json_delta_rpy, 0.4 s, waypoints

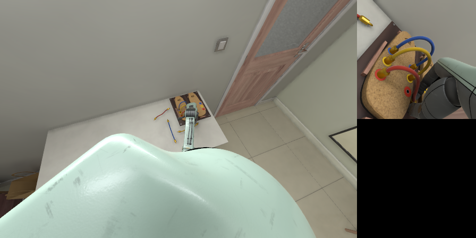R 567 331 856, 27 -15 -95, 68 73 7, 0, tips 19 42 148, 21 69 150, 8 53 86, -13 48 76. Base. Head 43 60. Camera 79 45 1721, 37 34 -87, 68 -74 0

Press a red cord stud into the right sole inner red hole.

{"arm": {"position": {"x": 0.1, "y": 0.1, "z": 17.8}, "thumb": {"thumb_x": 2.1, "thumb_y": 19.2, "thumb_z": -6.4}, "index": {"index_x": 2.8, "index_y": -18.4, "index_z": -7.1}, "middle": {"middle_x": 0.0, "middle_y": 0.1, "middle_z": -6.6}, "ring": {"ring_x": 0.0, "ring_y": 1.0, "ring_z": -5.2}}}
